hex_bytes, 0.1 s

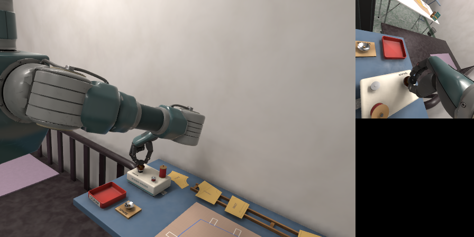R -105 488 926, 1 100 1, -98 1 -18, 20, tips 15 27 124, 24 62 126, 6 61 125, -10 43 56, -22 42 51. Base. Camera 1471, 3 29 96, 99 -11 0

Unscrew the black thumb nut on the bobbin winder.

8067FB8067FE8008CEC648027EA80280081780280180E803800800800800800800800800800
